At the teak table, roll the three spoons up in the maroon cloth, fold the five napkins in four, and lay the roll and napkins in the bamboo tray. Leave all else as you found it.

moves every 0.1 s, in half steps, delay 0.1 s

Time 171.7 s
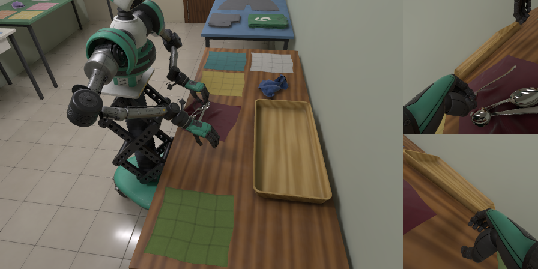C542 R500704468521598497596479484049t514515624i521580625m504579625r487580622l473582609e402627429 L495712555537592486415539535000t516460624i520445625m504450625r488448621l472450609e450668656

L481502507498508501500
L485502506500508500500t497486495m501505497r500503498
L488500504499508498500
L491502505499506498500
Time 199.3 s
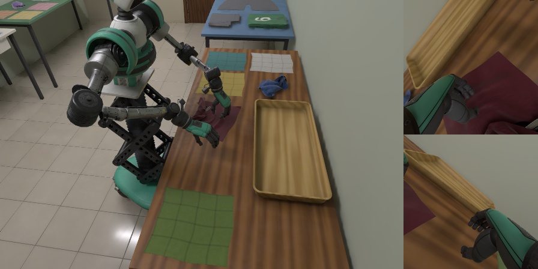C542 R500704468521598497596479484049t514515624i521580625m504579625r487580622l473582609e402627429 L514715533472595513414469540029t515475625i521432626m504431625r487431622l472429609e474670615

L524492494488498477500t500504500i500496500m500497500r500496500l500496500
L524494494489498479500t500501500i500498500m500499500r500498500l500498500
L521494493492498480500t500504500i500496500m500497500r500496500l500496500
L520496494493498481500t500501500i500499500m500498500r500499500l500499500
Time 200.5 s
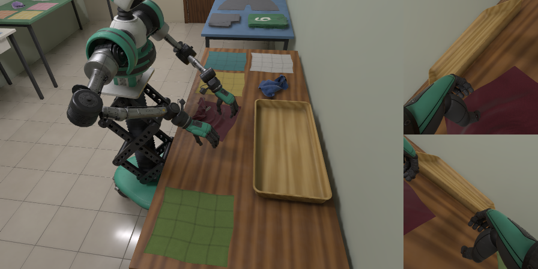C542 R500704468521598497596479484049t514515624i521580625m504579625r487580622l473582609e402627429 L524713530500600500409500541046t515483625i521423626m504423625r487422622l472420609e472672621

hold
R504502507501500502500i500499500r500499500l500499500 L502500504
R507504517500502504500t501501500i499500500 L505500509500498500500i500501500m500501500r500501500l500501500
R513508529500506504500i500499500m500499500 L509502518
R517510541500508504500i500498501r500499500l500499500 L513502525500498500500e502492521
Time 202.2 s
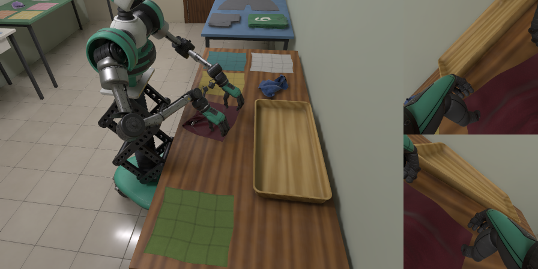C542 R513716501504600498593496464042t515518624i521575625m504576625r487577622l473579609e427666451 L535717551501600500407501536043t515483625i521424626m504424625r487424622l472422609e470669635

R503514510501500502500 L499510503
R504514507501502502500 L498512501
R504512507 L500510500
R503510505501502502500 L501508502
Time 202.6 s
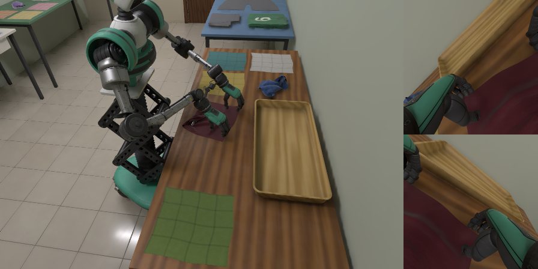C542 R514719504502600499593498463042t515518624i521575625m504576625r487577622l473579609e428668454 L535719551501600499407501536043t515483625i521424626m504424625r487424622l472422609e469670635

R500508504 L501506502501500502500
R499504503 L501506502
R501502502
Re505494497
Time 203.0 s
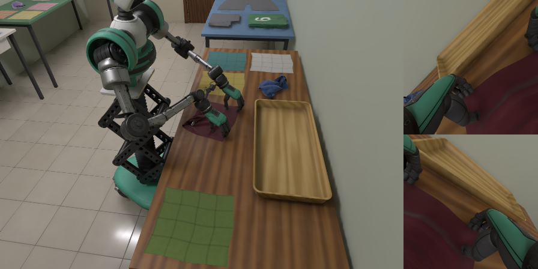C542 R514720505501600500593499462042t515518624i521575625m504576625r487577622l473579609e429669455 L535721552500600500407500536043t515483625i521424626m504424625r487424622l472422609e469670635

hold
hold
hold
R498502501 L497502499
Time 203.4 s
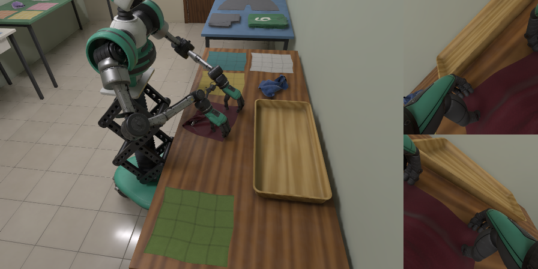C542 R515721505501600500593499462042t515518624i521575625m504576625r487577622l473579609e430668455 L535721552500600500407500536043t515483625i521424626m504424625r487424622l472422609e469670635

R496504502
R495506503 L498506501499500498500
R495506503 L498506501
R496506502 L496508502
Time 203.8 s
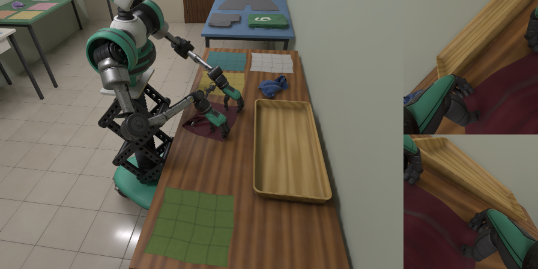C542 R514721505501600500593499462042t515518624i521575625m504576625r487577622l473579609e429669455 L535722552501600499407501536044t515483625i521424626m504424625r487424622l472422609e469670635

R498506501 L496508502t500499500
hold
L499508503502500499500
R500504500499500498500
Rt500499501
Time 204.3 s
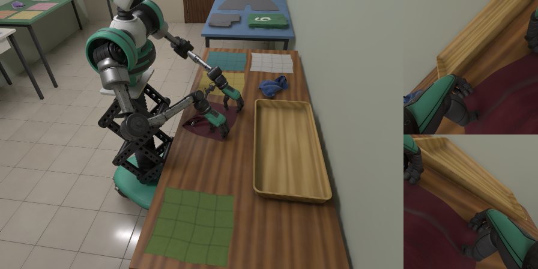C542 R514722505501600500593499462041t515519624i521575625m504576625r487577622l473579609e429669455 L534722552501600500407501536042t515481624i521424626m504424625r487424622l472422609e468670635

hold
Lt501501500
hold
R499506498t500502500i500498500m500499500r500494500l500494500 Lt500498500i500502500r500505500l500505500
R497506499t500501500i500499500m500498500r500498500l500498500 L498508501t500492499i500505499m500502500r500506500l500506500
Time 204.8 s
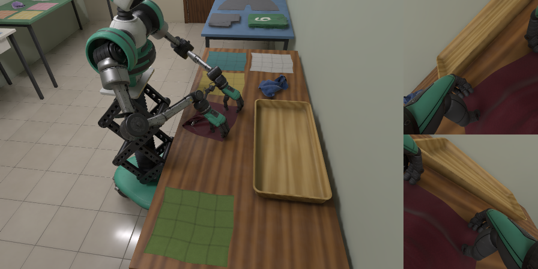C542 R514722505502600500593498462041t515519625i521575625m504576625r487576622l473579609e429669455 L534722552502600500407501536042t515481624i521424626m504424625r487424622l472422609e468670635

Rm500499500r500496500l500496500 L496508502t501484497i500509498m500504499
R497506499t501506499i500497500m500498500r500496500l500496500 Lt502474493i500513497m500507498r500503500l500503500
Rt500502500m500498500r500498500l499498500 L499508503t503472491i499514497m500508498r500503500l500503500
R497504499t501506499i500497499r500496500l500496500 L499504503t502483495m500507499r500504500l500504500
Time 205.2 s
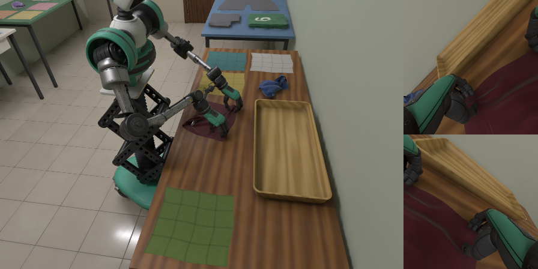C542 R513722505502600500593498462036t515522624i521572625m504574625r487571622l473573609e429669455 L534722552502600500407502536015t516463620i521435623m504430624r487430622l472428609e468671635

Rt501514497i500493498m500496499r500497500l500497500 L496502502t500496500i500505500r500505500l500505500
R498504501t502524493i500488497m500493498 L496502502t499505504i500501501m500502501r500506500l500506500
Rt503531488i499484496m500490497r500498500l500498500 L496502502500500500500t499507503i500500501r500503500l500503500
R498502501t502523491i499487497m500492498r500497500l500497500 Lt499511504i500496501m500499501r500499500l500499500
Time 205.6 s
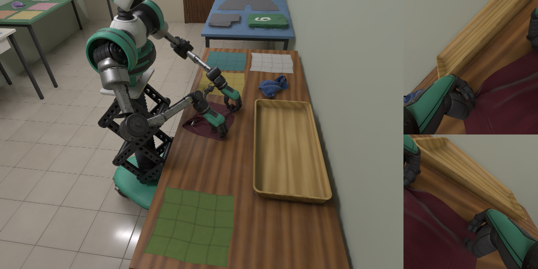C542 R513722505502600499593498462011t516539620i521562623m504568624r487568622l473570609e428669455 L534722552502600500407502536003t517456620i520441623m504435623r487436622l472434609e468671636

R498500501t501511496m500494499r500495500l500495500 L496504502500500500500t499514504i501494502m500498502r500497500
R496498502t498477509i501508503m500503503r500500499l499500500 L496504502t499513504i501493502r500497500l500497500
Rt498480508i501507502r500499500l500499500 L496504502500500500500t499509502i500496502m500500501r500499500l501500500
R497500499t499481507i501506502m500503502r500501500l500501500 L496506502t499508502i500497501r500501500
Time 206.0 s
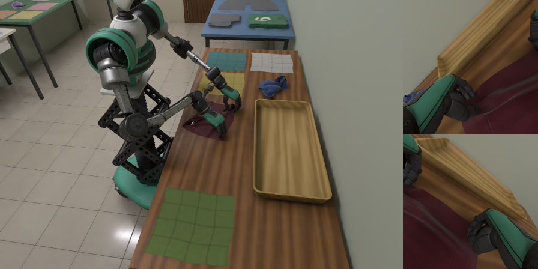C542 R512722506502600499593498462005t516542621i521561624m504563624r487565621l472567609e428669455 L533722552503600499407503536017t516467623i521436625m504434625r487434622l472432609e467671636

Rt500494502i500500501m500499501r500499500l500499500 Lt500501501i500499500r500505500l500504500
R497504499500500500500t500499501i500501501m499500500r500497500l500498500 L497508504t500494499i500503499m500502499r500506500l500505500
R496504502t500507498i500498499m500498499r500496500l500495500 L496508505t501485496i500508498m500504499
R496504502t501514496i500494498m500496499r500496500 Lt503476491i499513496m500507498
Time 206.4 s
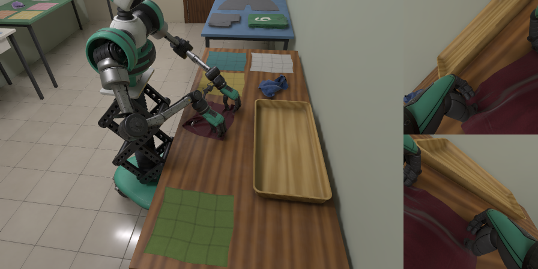C542 R512722506502600499593497462016t515533624i521564626m504564625r487563622l473566609e428669455 L533722552502600499407503536015t515466623i521437625m504436625r487439622l472436609e467671637

R498504501t502521492i499489496m500494498 L499506503t503473487i499514495m500508497l500501500
R498502501499500498500t503524489i499487495m500493497 L498504501t502482491i499511496m500506498r500502500l500502500
Rt502520490i499489496m500494498r500498500l500499500 L496502502t502486493i500511496m500504499l500503500
Rt499486506i500505502m500502502r500499500 L496504502500500500500r500502500e503496505
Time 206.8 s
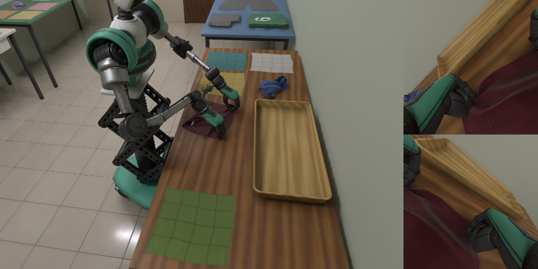C542 R511722506503600499593497462000t516550618i521558623m504557623r487560622l473562609e427669455 L532722553503600499407503536000t515449618i520443623m504442623r487441622l472439609e467671637

R498500501t499485507i501502502m500501503r500498500l500498500 L497504504t503486493i500513495m501505499r500502500l500502500
R498500501i501500502 L496504502500500500500r500503500l500502500
Rt500495502m500498501r500498500l500497500 L496504502t503485492i499515495m500505498l500502500
R496502500i500496500r500498500 Lm500506498r500502500l500502500
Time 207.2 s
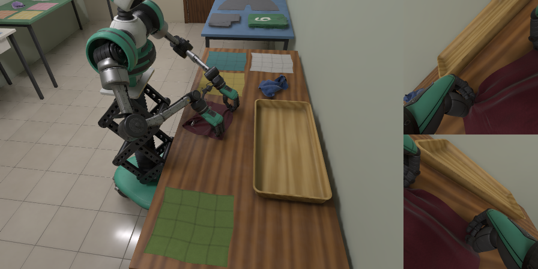C542 R511722506503600499593496462003t515540623i521560625m504558625r487558622l473560609e427669454 L532722553503600499407503536000t516448618i521442624m505443623r487444622l472441609e467670638

Rt500502501i500495500m500495500r500495500l500495500 L496504502i499516494
R496504502i500494500m500495500r500495500l500495500 Lt503484492m501506498r500502500l500502500
Ri500495500m500495500r500495500l500495500 L496506502t503483491i498516494
R498504501t500504500i500494500m500495500r500494500l500495500
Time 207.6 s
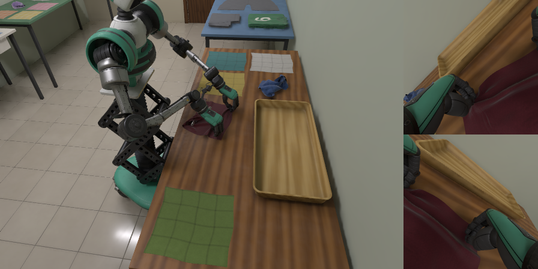C542 R510722506503600499593496462000t515542624i521555626m504553625r487553622l473555609e427669454 L531722553503600499407504536000t516448619i523443624m504444624r487446622l472444609e467670638

Rt500504500i500494499m500495500r500494500l500495500 Lm500507497r500501500l500501500
Rt500504500i500493499m500495500 L498506501t503483490i497517493r500501500l500501500
Rt501507498i499493498m500498499 Lt503482490
Rt502520492i498486495m501494497 Lr500501500l500501500
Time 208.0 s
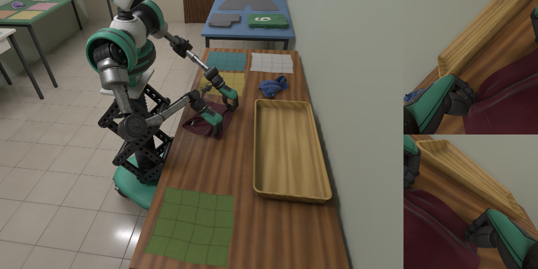C542 R510722506503600499593496462000t515543625i522552626m504549626r487547622l473549609e427669454 L531722553503600499407504536000t516448619i520443625m504445624r487447622l472445609e466670638

Rt504533483i497480491m501491494
Rt505536481i497478490m501490494 Li501519492m501507497
hold
hold
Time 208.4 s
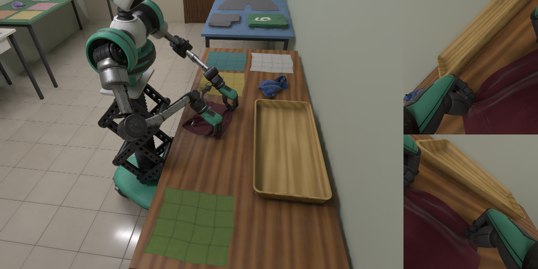C542 R510722506503600499593497462000t513548624i521550626m503547625r487547622l473549609e427669454 L531722553503600499407504536000t516448619i521443625m504445624r487448622l472446609e466670638

Lt503481489r500501500l500501500
Lm500508496
hold
hold
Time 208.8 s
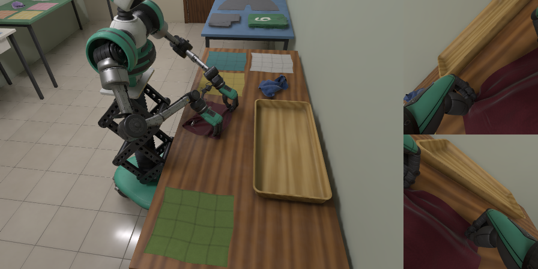C542 R510722507503600499593497462000t513548623i521550626m502547625r487547622l473549609e427669454 L531722553503600499407504536000t516448619i523444625m504445624r487448622l472446609e466670639

R502500499 L500504500
R502496499 L500500500
R504492498 L500496500
R505486497500498500500t507531483 L502490499500498500500
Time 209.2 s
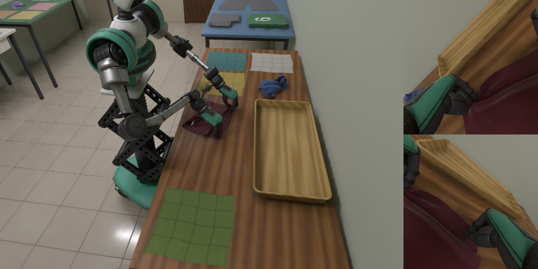C542 R510722506503600499593497462000t513548623i521550626m502547625r487547622l473549609e427669454 L531722553503600499407503536000t516447619i523444625m504448623r487449622l472447609e467670638

R505484497 L504486500
R505484497 L504482500
R504486500500498500500t502496501i500499499m502502500r500502500l500501500 L503484501500498500500
R504486500t502495501i500501500m502503501r500504500l500504500 L502486499
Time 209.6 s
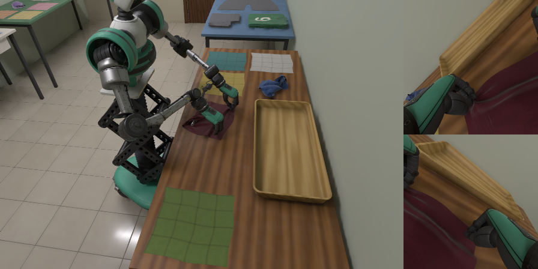C542 R511719506503600499593497463000t513548623i521550626m502548625r487547622l473549609e427669454 L532719553503600499406503535000t516447619i524444625m504449622r487449622l472447609e467670638

R504488500 L502490499
R504492498t502508497i499493498m500499499 L502492499
Rt501510496i499492497m500498499 L500496500
Rt501504498i500495498m500500499
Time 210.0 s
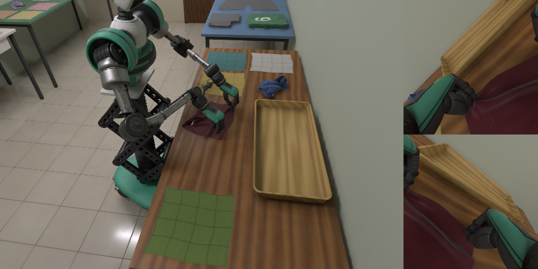C542 R512717506503600499593497464000t514545624i522553626m504549625r487550622l473553609e428668454 L532717553503600499406503534000t516447619i524444625m504449622r487449622l472447609e468669638

Rt500499500i500498499m500501500
Rt500499499i500498499
Rt500501499i499497499
hold
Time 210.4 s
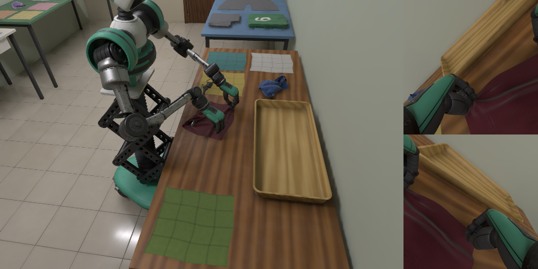C542 R512717506503600499593497464000t514544623i522553626m504550625r487550622l473553609e428668453 L532717553503600499406503534000t516447619i524444625m504449622r487449622l472447609e468669638

Rt500500499i500498500r500501500l500501500
Rt500498501i500500499m500502501r500502500
R498500501t500490501i500510501m499509501r500508500l500506500
Rt500492501i500504500m500505501r500504500l500503500
R498502501499500498500t500492500i500505499m500507500r500506500l500507500
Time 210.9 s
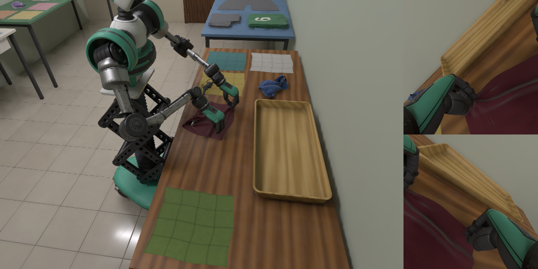C542 R512717506503600499593497464000t514541624i522552626m503553626r487553622l473555609e428668453 L532717553503600499406503534000t516447619i524444625m504449622r487449622l472447609e468669638

R498502501t500496500i500504499m501502500r500502500l500503500
Rt500496500i500510500m500505499r500505500l500506500
R498502501500502500500i500506500m500502500r500503500l500503500
R496502502t501495501i500506500m500506500r500506500l500506500
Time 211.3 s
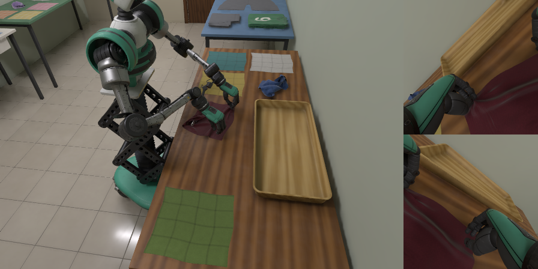C542 R512717506504600498593496464010t514534624i522558626m504559625r487559622l473561609e428668454 L532717553503600499406503534000t516447619i524444625m504449622r487449622l472447609e468669638

R496504502t501498501i499502499m500503500r500503500l500503500
R496502502499500498500t501495501i499505500m500506500r500506500l500506500
R498504501t500498500i500503500m500503500r500503500l499502500
R498504501t500495500i500505500m500505500r500505500l500505500
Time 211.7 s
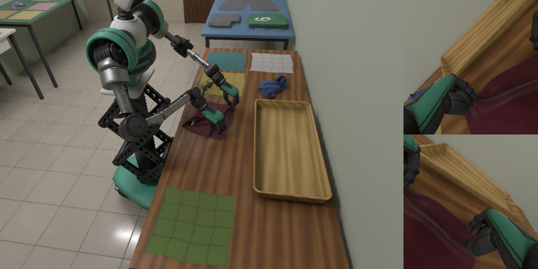C542 R511718506504600498593496463019t515530625i521564626m504564625r487564622l473566609e427669454 L532717553503600499406503534000t516447619i524444625m504449622r487449622l472447609e468669638

R497504499t500499500i500502500m500502500r500502500l500501500
R498504501t500495500i500504500m500504500r500505500l500505500
R498504501500502500500t500491500i500508500m500508500r500509500l500509500
R498504501t500490500i500509500m500509500r500509500l500510500
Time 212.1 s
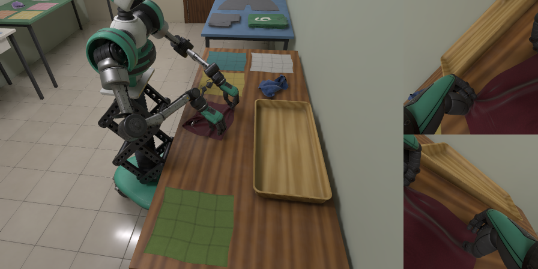C542 R511719506505600498593495463027t515526625i521568626m504568625r487569622l473570609e427669454 L532717553503600499406503534000t516447619i524444625m504449622r487449622l472447609e468669638

R498506501
R500508500l500502500
R500510500
R500510500
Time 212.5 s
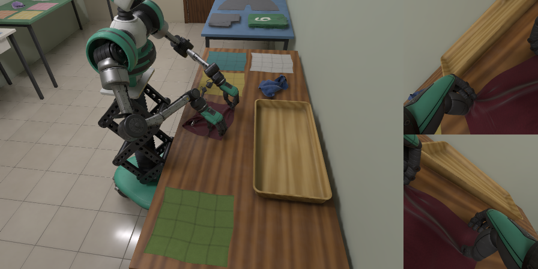C542 R511720506504600498592495462045t515517625i521577626m504577625r487577622l473580609e427669454 L532717553503600499406503534000t516447619i524444625m504449622r487449622l472447609e468669638

R497510499
R499508498
R499508498
Rt501500500
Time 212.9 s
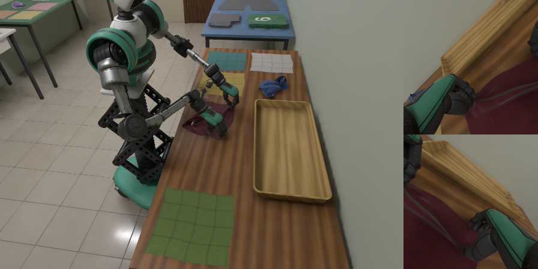C542 R511721506505600498592495462045t515517625i521577626m504577625r487577622l473580609e426670455 L532717553503600499406503534000t516447619i524444625m504449622r487449622l472447609e468669638

hold
hold
R499508498499500498500t501501500i500498500m500499500r500499500
R497508499t501505500i500497500r500494500l500494500
Rt501514498i500493499m501496499
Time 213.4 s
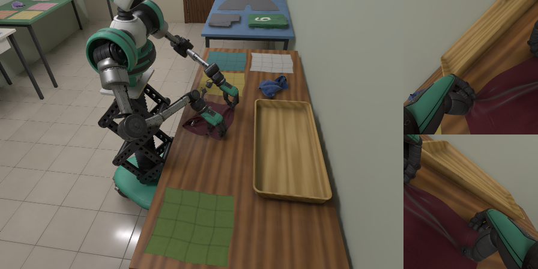C542 R511722506505600498593495462045t514516624i521577626m504577625r487577622l473580609e426670455 L532717553503600499406503534000t516447619i524444625m504449622r487449622l472447609e468669638

Rt502522496i500489498m501494499r500495500l500494500
Rt503529492i499485496m500491498r500497500l500496500
R499506498t502519495i500489498m500493499r500496500l500495500
Rt499487504i500505502m500500501r501500500l500501500
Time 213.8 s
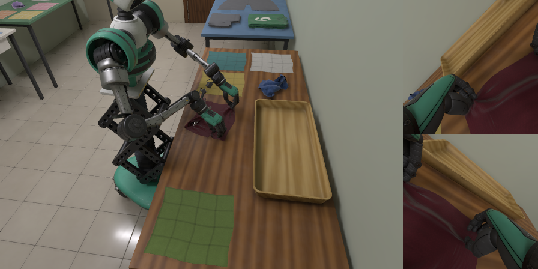C542 R511723506505600498592495462010t516541619i521563623m504569624r487571622l473572609e426670455 L532717553503600499406503534000t516447619i524444625m504449622r487449622l472447609e468670638

Rt498481506i501508503m500501502r500499500l499500500
Ri500508502m500502502r500501500l500501500
R496506502i500501500m500498500r500498500l500498500
R496506502500500500500t499492502i500499500m500498500
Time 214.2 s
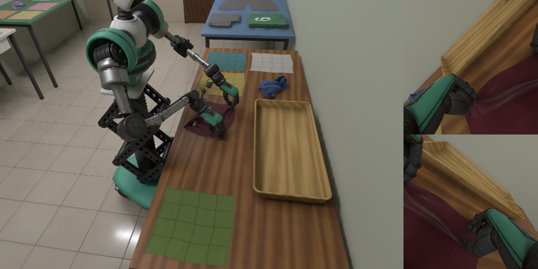C542 R510722506505600498592494462023t515531623i521569625m504570626r487570622l472572609e426670455 L532717553503600499406503534000t516447619i524444625m504449622r487449622l472447609e468669638

Rt500495502i500497500m500497500r500497500l500497500
Rt501500501m500499500r500495500l500495500
R496508500t501510498i500494499m500497499r500495500l500495500
Rt502519494i500489497m500494498r500495500l500495500
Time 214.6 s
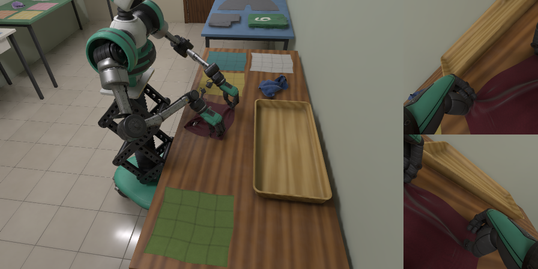C542 R510722507506600498592494462020t515531623i521566625m504567625r488565622l473568609e426670455 L532717553503600499406503534000t516447619i524444625m504449622r487449622l472447609e468669638

hold
Rt502519492i499489496m500493498r500497500l500497500
R498502501t502513494i499491497m500494499r500497500l500497500
R496502502499500498500m500495499r500497500l500497500
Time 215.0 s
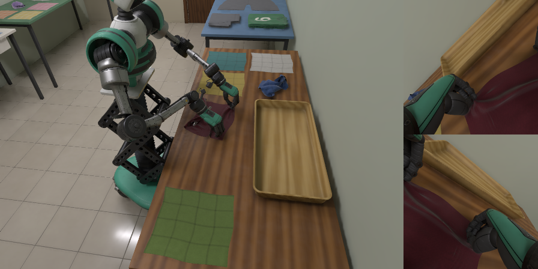C542 R510723507506600498592494462000t516549618i521557623m504560623r488561622l473563609e426670455 L532717553503600499406503534000t516447619i524444625m504449622r487449622l472447609e468669638

Rt499485507i500502503m500501503r500499500l500499500
Rt499485506i501505502m500505502r500498500l500498500
R497502499t500495503i500501500m500502501r500497500l500497500
Rt500494503i501500501m500499501r500499500l500499500
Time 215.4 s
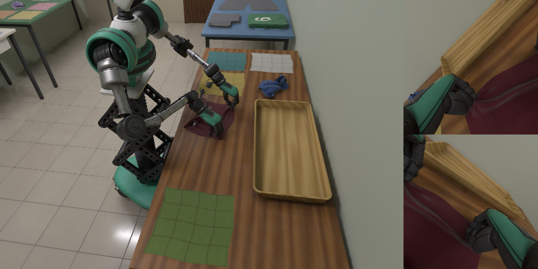C542 R510722507507600498592493462002t515542622i521559625m504559624r488559622l473561609e425670455 L532717553503600499406503534000t516447619i524444625m504449622r487449622l472447609e468669638

Rt500501500i500497499m500498500r500497500l500497500
R498504501t501511496i500492498m500496499
Rt503523489i499486495m500493497r500497500l500497500
R498504501t504525486i499485494m500493497
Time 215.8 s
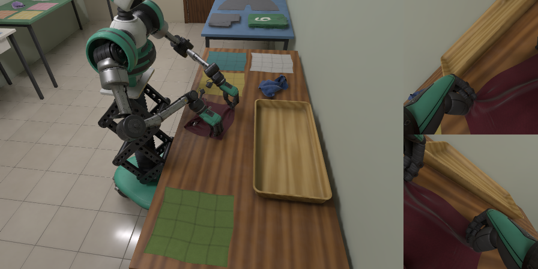C542 R509722507507600498592493462000t516546621i521556624m504556624r488555622l473557609e425670455 L532717553503600499406503534000t516447619i524444625m504449622r487449622l472447609e468669638

Rt504522488
Rm500495498r500499500l500499500
R498504501t500492505i500498501m500499502r500495500l500495500
Rt500493505r500494500l500494500
Rt500495504m500498502r500494500l500494500
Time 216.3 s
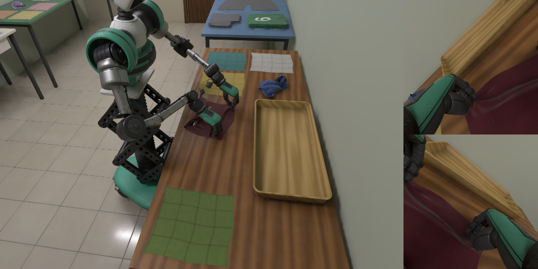C542 R509722507507600498592493462000t514549621i521556625m504554624r487553622l473555610e425670455 L532717553503600499406503534000t516447619i524444625m504449622r487449622l472447609e468669638

Rt501501501i500495500m500496500
Rt501501501i500494500m500495500
Ri500493499m500494500
Rt501502500i500493498m500497500
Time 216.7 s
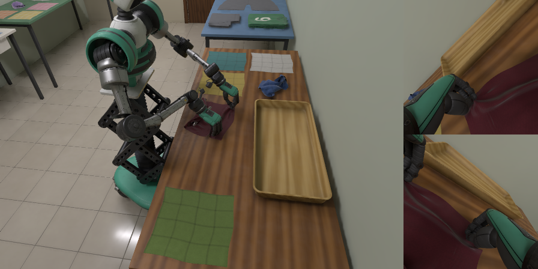C542 R509722507507600497592493462000t514546624i521554627m504552626r487547622l473549610e425670455 L532717553503600499406503534000t516447619i524444625m504449622r487449622l472447609e468669638

Rt502516494i498486495m501493497
Rt504529487i497480492m501491495
Rt505537481i497476489m502488494
hold
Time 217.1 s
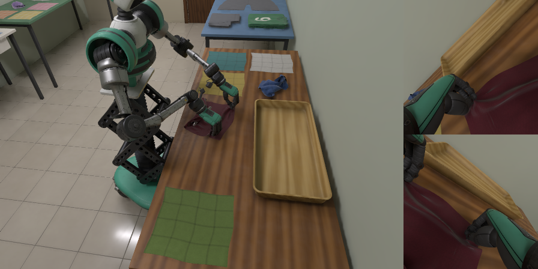C542 R509722507507600498592493462000t514547624i522552626m503549625r487547622l473549610e425670455 L532717553503600499406503534000t516447619i524444625m504449622r487449622l472447609e468669638

hold
R499504498i497477489
R499500498
R503496496501500502500
R507490496501498502500
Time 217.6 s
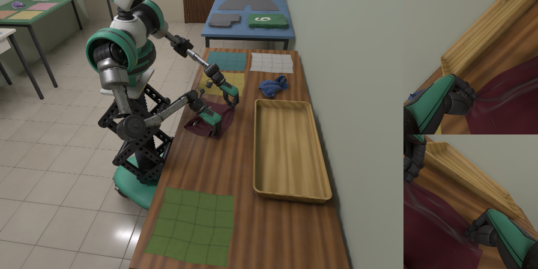C542 R509722507506600498592493462000t513550623i522551626m502547625r487547622l473549610e425670455 L532717553503600499406503534000t516447619i524444625m504449622r487449622l472447609e468669638

R509484495501498502500e512488494
R510480497501498502500
R510482497502498504500
R508484498
